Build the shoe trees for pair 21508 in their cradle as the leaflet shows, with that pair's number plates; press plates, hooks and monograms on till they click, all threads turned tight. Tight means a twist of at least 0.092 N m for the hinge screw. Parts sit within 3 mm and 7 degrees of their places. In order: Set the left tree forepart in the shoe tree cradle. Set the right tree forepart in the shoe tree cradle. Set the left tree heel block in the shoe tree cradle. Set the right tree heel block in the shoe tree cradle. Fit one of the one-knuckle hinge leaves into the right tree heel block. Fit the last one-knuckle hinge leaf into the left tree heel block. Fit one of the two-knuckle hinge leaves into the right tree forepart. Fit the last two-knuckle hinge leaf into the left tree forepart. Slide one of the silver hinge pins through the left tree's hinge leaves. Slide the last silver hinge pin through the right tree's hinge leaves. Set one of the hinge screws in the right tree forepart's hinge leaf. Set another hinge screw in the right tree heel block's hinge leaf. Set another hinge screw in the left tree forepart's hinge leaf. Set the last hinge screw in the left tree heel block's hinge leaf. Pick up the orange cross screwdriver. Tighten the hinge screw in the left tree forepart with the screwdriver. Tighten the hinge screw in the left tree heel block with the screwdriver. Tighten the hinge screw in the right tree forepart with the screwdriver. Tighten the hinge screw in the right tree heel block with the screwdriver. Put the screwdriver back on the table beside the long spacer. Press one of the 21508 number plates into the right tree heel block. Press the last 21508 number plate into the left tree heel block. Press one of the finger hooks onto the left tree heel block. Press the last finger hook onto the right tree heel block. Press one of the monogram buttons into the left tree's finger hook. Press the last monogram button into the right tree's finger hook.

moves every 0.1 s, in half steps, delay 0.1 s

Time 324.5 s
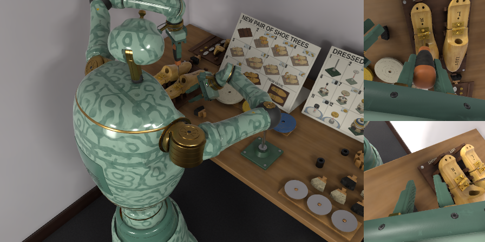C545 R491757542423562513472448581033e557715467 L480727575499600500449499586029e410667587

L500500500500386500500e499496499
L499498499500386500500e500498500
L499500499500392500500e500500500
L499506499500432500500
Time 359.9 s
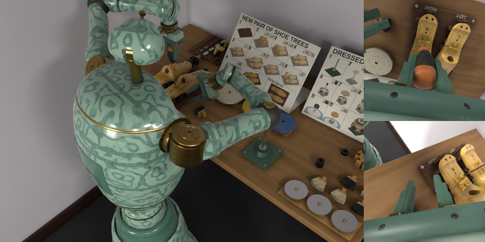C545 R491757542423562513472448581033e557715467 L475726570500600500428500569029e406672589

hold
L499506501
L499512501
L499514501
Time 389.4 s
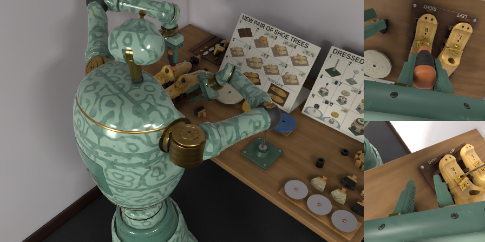C545 R491757542423562513472448581033e557715467 L475730570500600500431500572029e405670588

L499502499500556500500
L499502499500556500500
L500502500500556500500
L500502500500556500500
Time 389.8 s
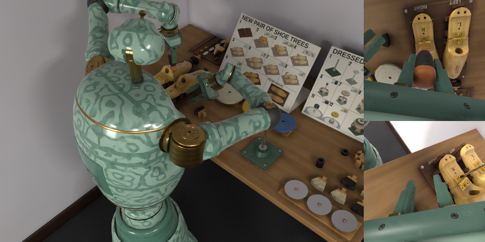C545 R491757542423562513472448581033e557715467 L475730570500600500462500592029e406673589

L499502499500556500500
L499502499500556500500
L499502499500556500500
L500502500499556501500
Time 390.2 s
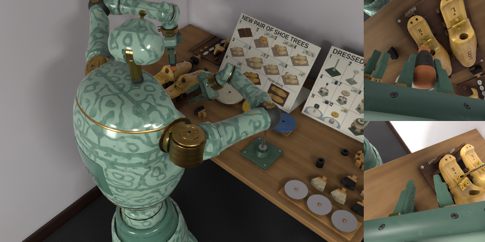C545 R491757542423562513472448581033e557715467 L475730570500600500501500600029e406676591

L500502500499556501500
L499502499500556500500
L499502499500556500500
L497502500500556500500
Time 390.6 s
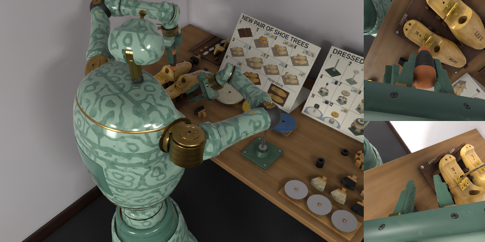C545 R491757542423562513472448581033e557715467 L475730570499600500540500592029e406678592

L497502500499556501500
L499502499500556500500
L499502499500556500500
L499502499500556500500
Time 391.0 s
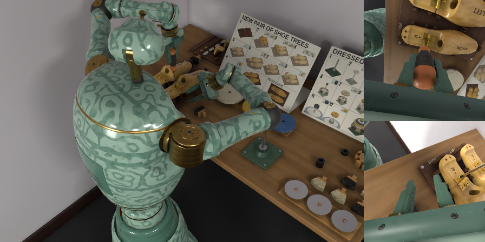C545 R491757542423562513472448581033e557715467 L475730570500600500572500569029e406681592

L499502499499556501500
L499502499499556501500
L499504499499556501500
L499504499500548500500
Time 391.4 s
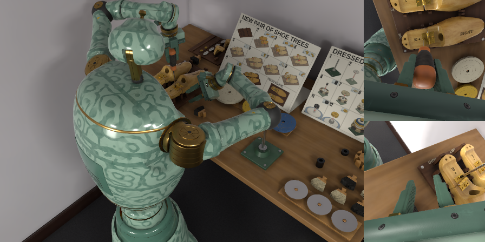C545 R491757542423562513472448581033e557715467 L475730570500600500593500536029e407684593

L499504499500536500500
L497504500499526501500
L500498500500496500500
hold
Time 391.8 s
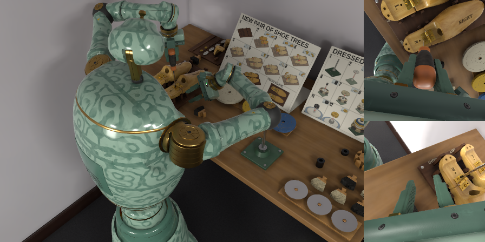C545 R491757542423562513472448581033e557715467 L475730570500600500599500510029e407686594

hold
hold
hold
L499496499
L499494499
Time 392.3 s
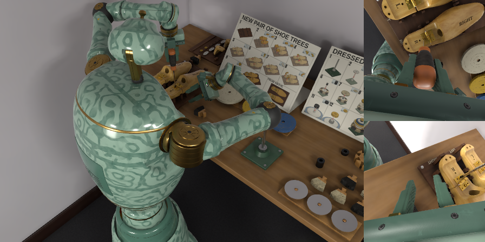C545 R491757542423562513472448581033e557715467 L475730570500600500599500516029e407685593

L499492499
L500492500
L500494500
hold
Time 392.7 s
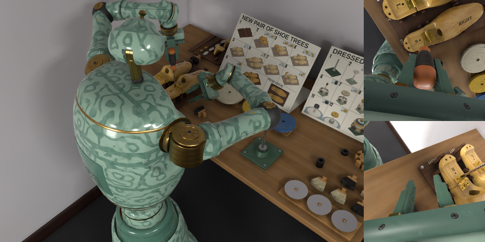C545 R491757542423562513472448581033e557715467 L475729570500600500599500516029e407685593

hold
R503496503497518494500
R510492508493536490500
R515488511491552484500
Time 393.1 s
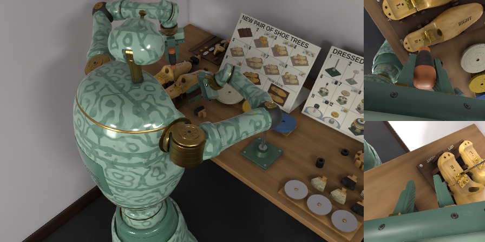C545 R491757542426564518478450584033e558715466 L475729571500600500599500516029e407685593

R519488512489562483503
R519484512488568481500 L499498499
R519484512487570482500
R521482511487570482500
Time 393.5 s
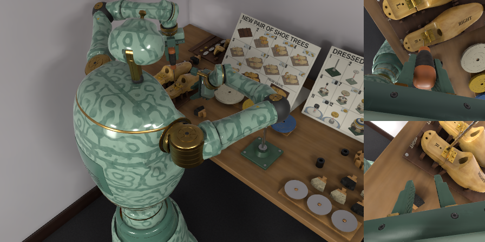C545 R495754545448575541511458590036e562703462 L475729570500600500599500516029e407685593

R521484508488568484500
R522482507488570484500
R524484505485570487503
R522484504484570488500
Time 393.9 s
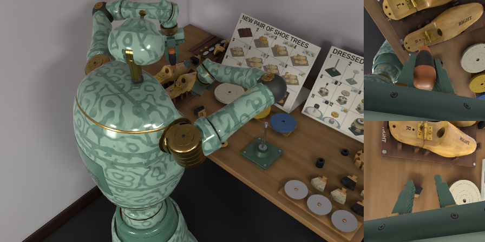C545 R500751547481583552550462578036e557685466 L475729570500600500599500516029e407685593

R521484502482570489503
R520482498481570491500 L500490500
R519482497479570495500 L499484499500498500500
R517482495479570498500 L500484497500488500500
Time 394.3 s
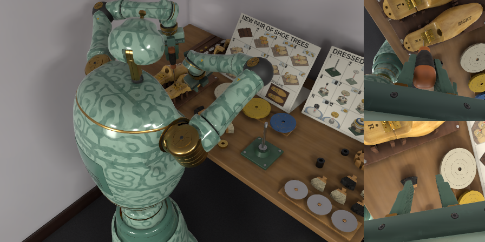C545 R505747547511590542580466550040e548676474 L475728570500600500599500516029e407684593

R514484495479570500500 L501486499500476500500
R514482495479570503500 L503488500500460500500
R512484495481568506504 L501492501500444500500
R510482493483568508500 L503492500500430500500
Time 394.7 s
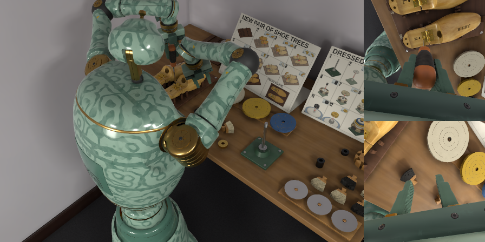C545 R508744547526595518596472508040e538671481 L475725570500600500593500538029e407682593

R509482495481568509505 L503490500500422500500
R507482496481568512500 L503490500500420500500
R504484496485568513500 L503492500499420499500
R504482496489568515500 L506492500497418500500
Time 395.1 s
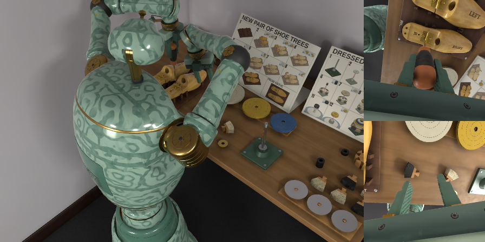C545 R510740546521598493591478463045e532672486 L476724571500600501558500582029e407677591

R504482499491568517500 L504490499499418501500
R504482502492568518500 L504490499499418501500
R504482502495568518503 L504492499497418500500
R503482503498568518500 L507494499496420498500
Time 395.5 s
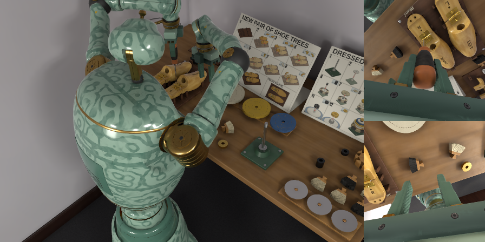C545 R511737546502598482564485425045e531675488 L477722571500600499501501600029e407672589

R503482506501568518505 L511496498493420495500
R504480507503568519500 L520500492485426492500
R504480507506566519500 L529508487475440485500
R504482510509566519500 L543518482462460473500
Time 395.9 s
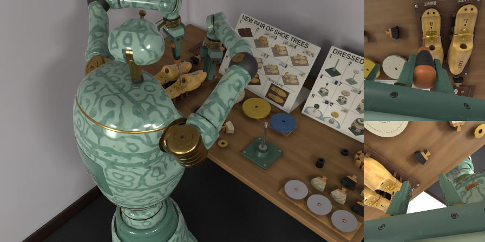C545 R511733547480597488521492403050e538678484 L480722570506600492448510585029e407669588

R505482512509568519500 L555526477451480461500
R506480513509568519500 L561528475448488455500
R506480513512568519503 L561526475448490452500e471568513
R508480512512568519500 L559522476448490452500
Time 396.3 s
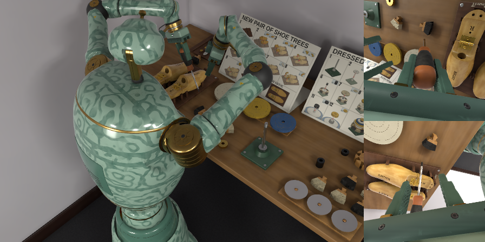C545 R513729550466594508473499404050e548682477 L492728565534586462444551565029e402681592

R509480510511564517503 L556520479453490454500
R509482510508556515500 L547518484458492460500
R507486507507542510500 L536514489469494469500
R503492503504524507500 L519506494482496481500
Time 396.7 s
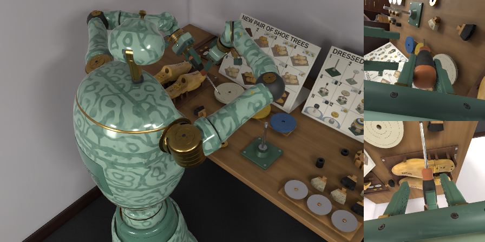C545 R515725552464588531435500424054e556685468 L503732561558556442460583540029e399694593

L507502496493498493500
L500498497
hold
hold
hold
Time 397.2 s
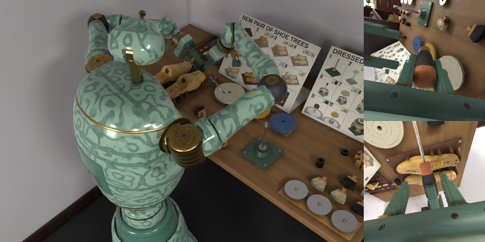C545 R515725553464587534430499429054e558686466 L505733560562550440464586534029e399698594

hold
R497500497
hold
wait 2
R484508509
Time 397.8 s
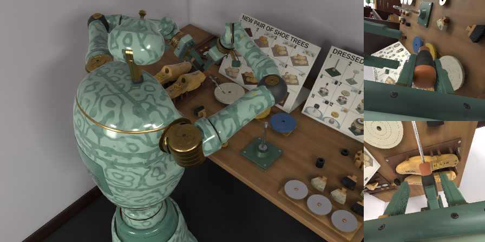C545 R515725553464587534430499429054e558686466 L505733560562550440464586535029e399698594

R471520518501500499500
R466530522
R474536521
R481538518
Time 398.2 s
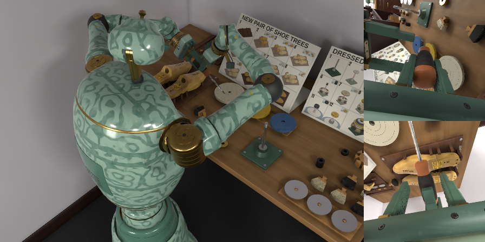C545 R509729556465587535430500429054e556688469 L505733560562550440464586535029e399698594

R484536515
R490522507
hold
hold
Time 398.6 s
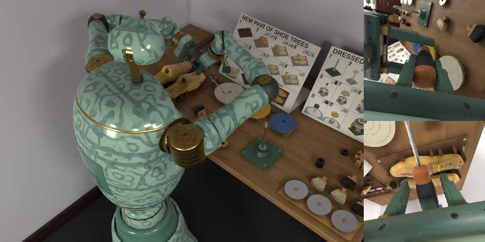C545 R507736559465587535430500429054e554692473 L505733560562550440464586535029e399698594

R500498500500500500466
R500498500
hold
hold
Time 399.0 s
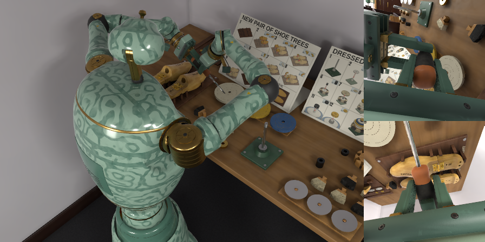C545 R507736559465587535430500429031e554692473 L505733560562550440464587535029e399698594

hold
hold
L499500499500500500529
hold
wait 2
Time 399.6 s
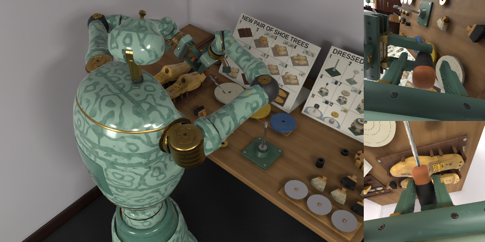C545 R507736559465587535430500429031e554692473 L505733560562550440464586535058e399698594

L488490511
L469474528
R513498485500494497500 L456464540
R542498459499480493500 L453462543
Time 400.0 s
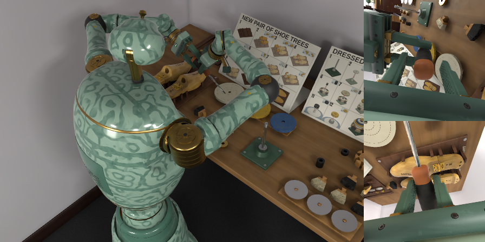C545 R507736559465587535430500428031e554692473 L501730564562550440464587534058e396698593

R565498441499470490500 L455478533507500507494
R577498433498466489500 L454504520519500521500
R577498433498464489500 L446528514531502534487
R577498433498464489500 L431540517541502542500
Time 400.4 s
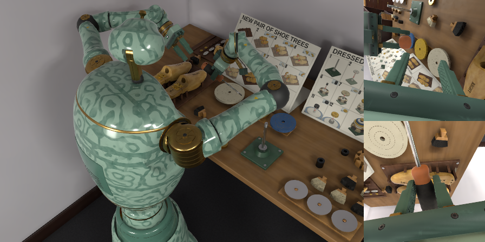C545 R521736547465590527447505415031e560690464 L491728571557561445456579542043e388697591

R577498433496464487500 L424546520546500547491
R578498431496464487500 L418546523549500550500
R578498431496464487500 L420544525549500550491
R578498431498464489500 L420540525547500552500e507476499
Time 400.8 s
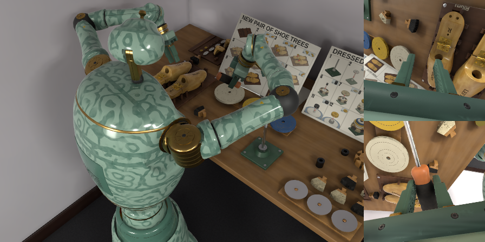C545 R537735533467593517471507404031e564687454 L475737575532590469435544562025e386694589

R578498434498464489500 L427534523543500547495e513476502
R580498433496466487500 L437526520538500539500e510480502
R580498433498466486500 L458518514526500525500
R580496433498464486500 L480506508512500513500
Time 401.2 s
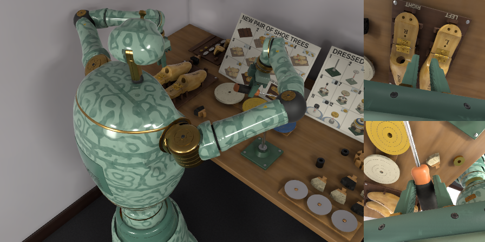C545 R553735519472596507497507400031e567684444 L461744580503600497428505569020e387690589

R578498434498464489500
R578498434498464489500
R580498433498464486500 L499500499
R582498433498464486500
